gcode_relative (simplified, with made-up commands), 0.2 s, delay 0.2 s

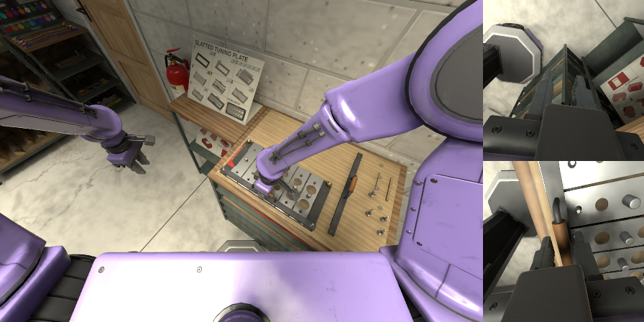R 338 -86 71, 0 0 -100, 82 -58 0, 30. L 409 354 131, -1 0 -100, 100 -4 0, 28. Base. Head 0 58. Camera 119 0 630, 53 0 -85, 0 -100 0

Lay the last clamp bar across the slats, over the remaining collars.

T1 G91 G1 X0.3 Y-1.9 Z14.9 A0.1 B0.1 C-0.5 S29.6
